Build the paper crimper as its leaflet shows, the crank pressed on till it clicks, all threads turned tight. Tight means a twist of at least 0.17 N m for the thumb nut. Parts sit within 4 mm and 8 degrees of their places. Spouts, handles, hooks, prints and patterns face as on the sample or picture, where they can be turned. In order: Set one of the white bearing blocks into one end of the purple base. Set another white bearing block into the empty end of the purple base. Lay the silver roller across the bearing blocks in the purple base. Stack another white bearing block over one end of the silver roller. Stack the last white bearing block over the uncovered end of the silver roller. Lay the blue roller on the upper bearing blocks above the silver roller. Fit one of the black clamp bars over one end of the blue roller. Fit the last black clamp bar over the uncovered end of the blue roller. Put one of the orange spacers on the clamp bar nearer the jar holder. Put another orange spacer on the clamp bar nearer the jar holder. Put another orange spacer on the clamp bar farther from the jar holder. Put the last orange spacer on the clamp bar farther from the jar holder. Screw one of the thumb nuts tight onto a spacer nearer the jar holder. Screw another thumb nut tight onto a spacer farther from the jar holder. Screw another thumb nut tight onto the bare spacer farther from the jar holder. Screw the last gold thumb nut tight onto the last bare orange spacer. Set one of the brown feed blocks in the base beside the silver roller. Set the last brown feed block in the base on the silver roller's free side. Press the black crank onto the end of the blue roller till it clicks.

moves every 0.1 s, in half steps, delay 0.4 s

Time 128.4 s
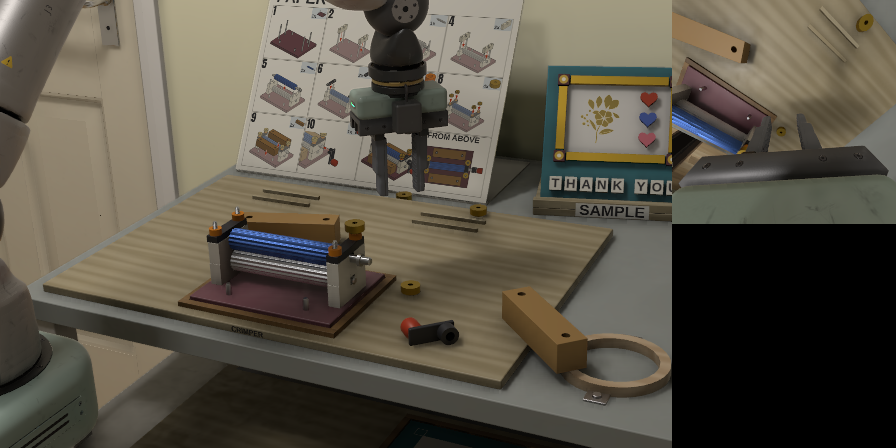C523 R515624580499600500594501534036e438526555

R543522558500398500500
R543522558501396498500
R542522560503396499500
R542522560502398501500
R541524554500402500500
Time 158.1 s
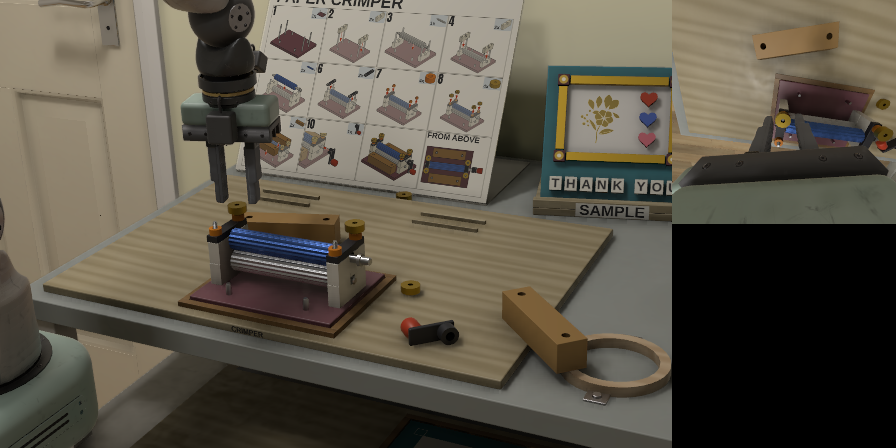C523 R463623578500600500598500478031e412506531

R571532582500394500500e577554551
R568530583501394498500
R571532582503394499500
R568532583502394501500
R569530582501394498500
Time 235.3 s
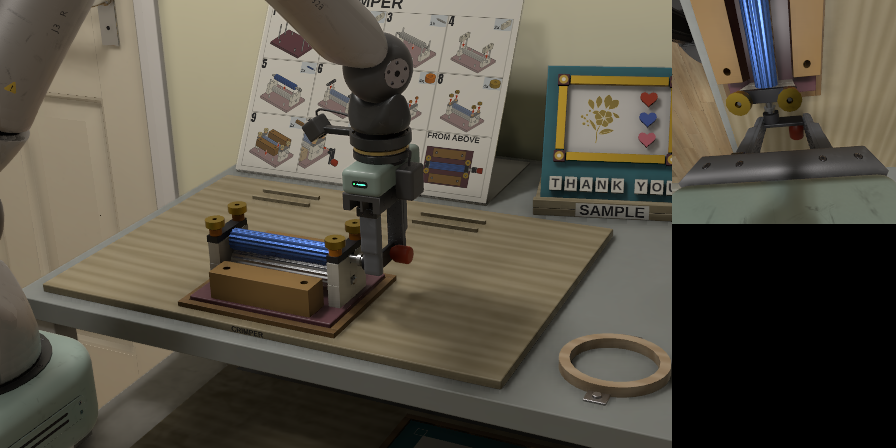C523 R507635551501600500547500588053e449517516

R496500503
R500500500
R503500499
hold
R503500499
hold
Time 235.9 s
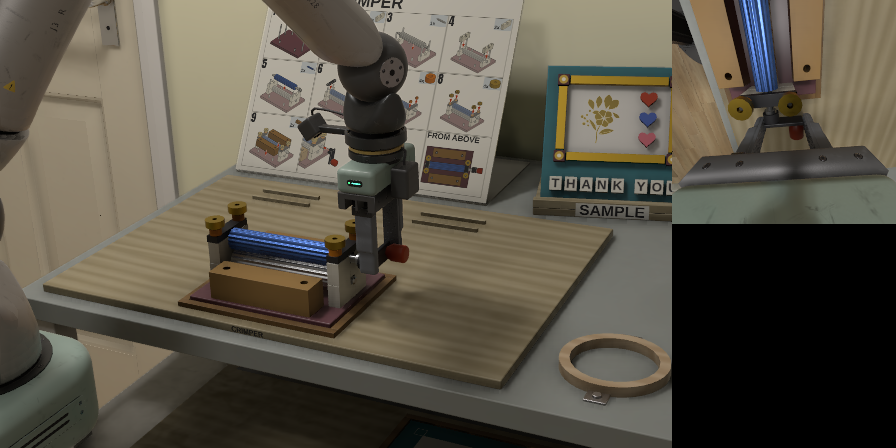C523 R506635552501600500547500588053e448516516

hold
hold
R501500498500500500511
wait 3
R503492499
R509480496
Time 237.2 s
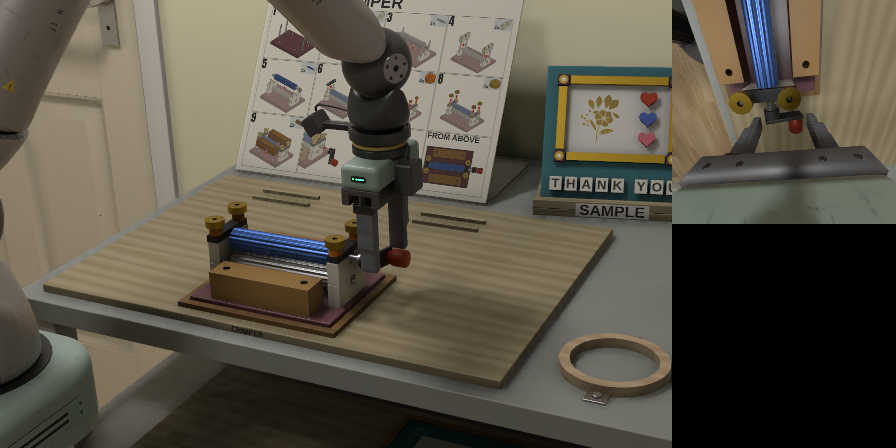C523 R508633551501600500547500588064e448516516

hold
R495510488
R491518479
R495524484
R498528495
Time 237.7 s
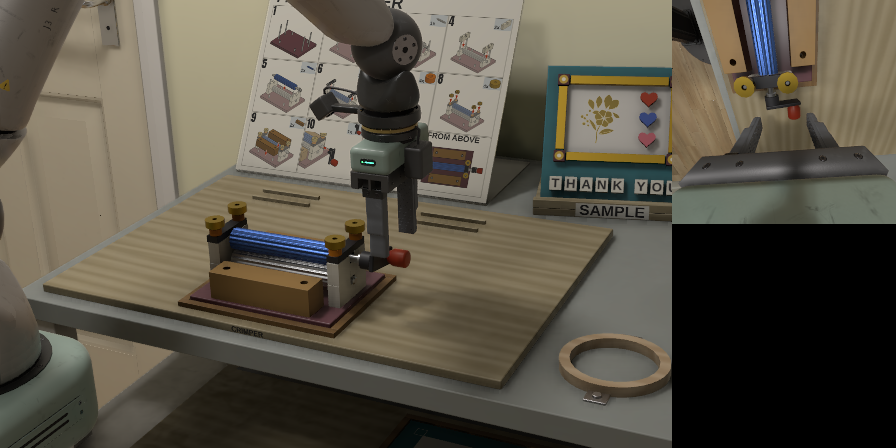C523 R510629550501600500547500588064e447515515

R497530496
R495526493
R496524491
R495522488
R493518487
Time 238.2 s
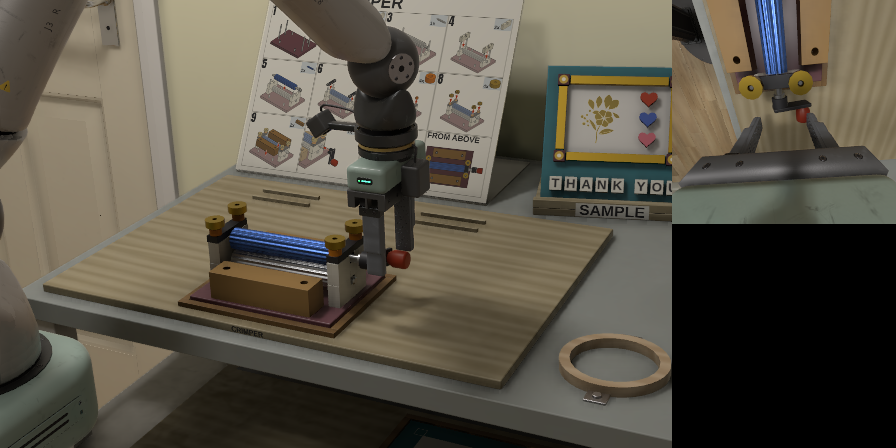C523 R509633547501600500547500588064e448516514

R492514486
R492512489
R496508491
R496506491
R497504494
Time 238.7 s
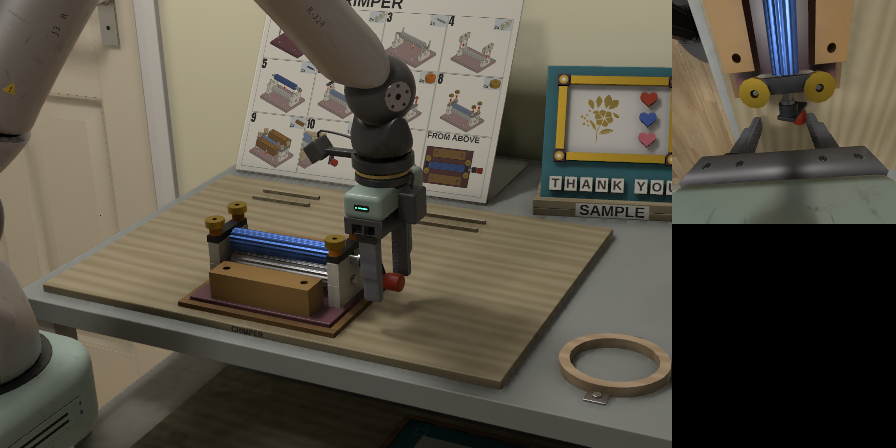C523 R507640544501600500547500588064e451517514

hold
hold
R508486507
R518470510e496498491
R525442505
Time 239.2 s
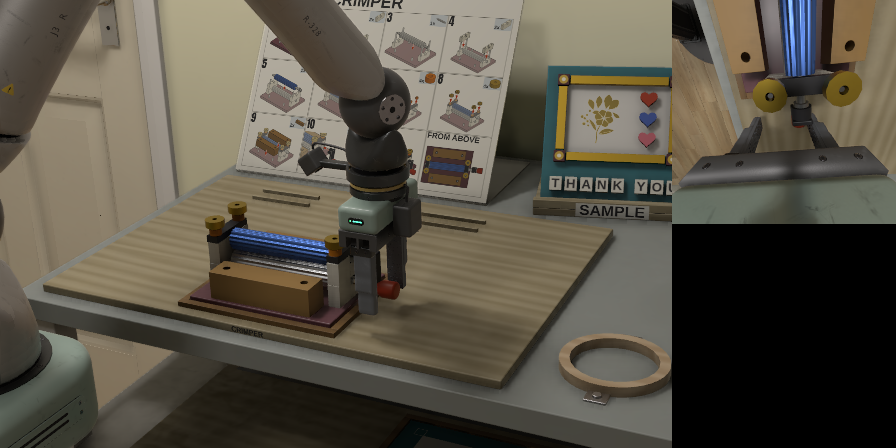C523 R506643542501600500547500588064e451517513

R532418495
R533402493502498501500
R532398492
R530402491
R526414494
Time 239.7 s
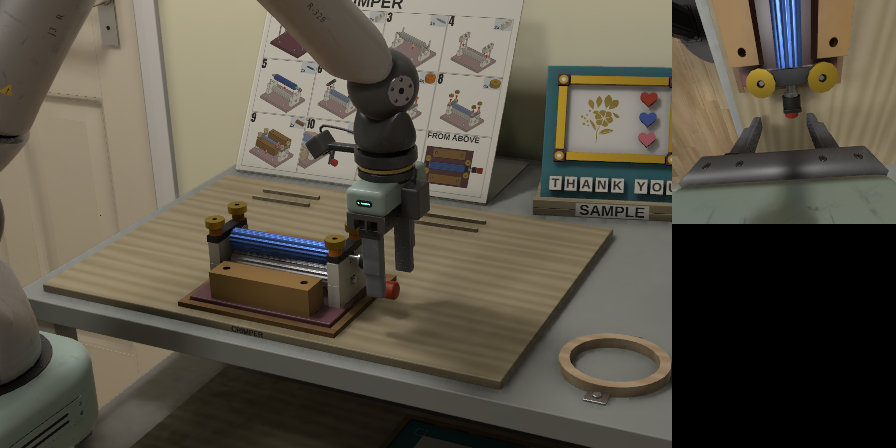C523 R509636543501600500547500588064e449516512

R519438494
R511462497
R505484498
hold
hold
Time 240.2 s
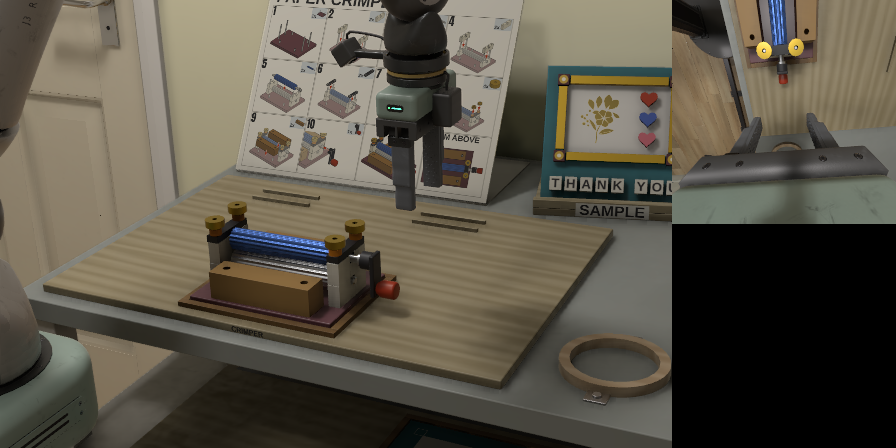C523 R517611541500600500546499589064e442512509

hold
hold
hold
hold
hold
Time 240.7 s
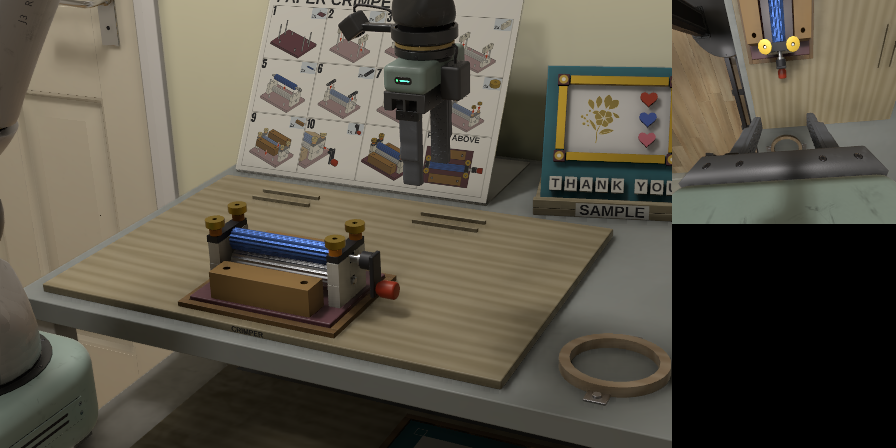C523 R519604540500600500546500589064e441512509

hold
hold
hold
hold
hold
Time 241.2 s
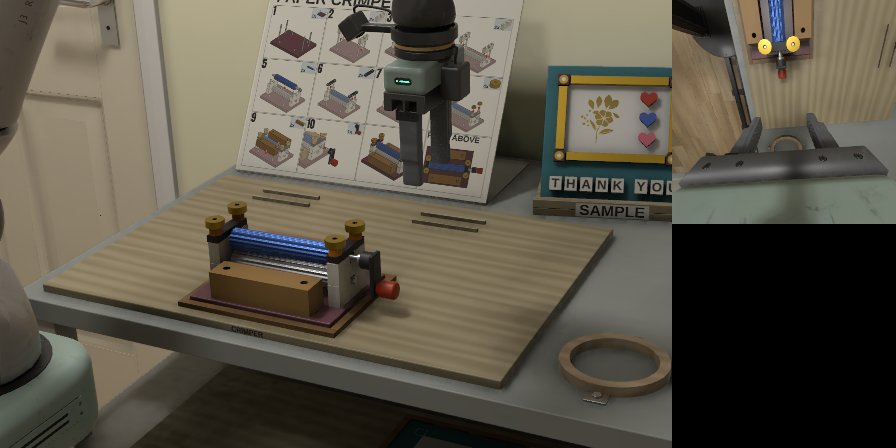C523 R519604540500600500546500589064e441512509

done
